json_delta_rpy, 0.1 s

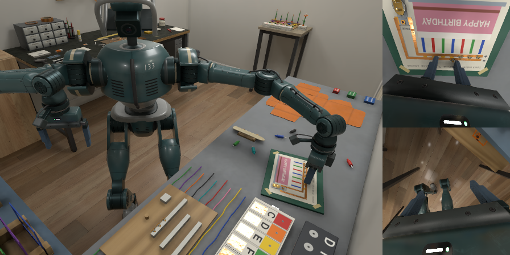R 363 -204 132, 0 0 -100, 0 -100 0, 110. L 491 583 25, -1 0 -100, -75 66 1, 38. Base. Camera 1031 80 635, -81 13 -57, 14 99 3

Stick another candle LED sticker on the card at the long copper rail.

{"left": {"position": {"x": 0.0, "y": 1.3, "z": -2.0}}}
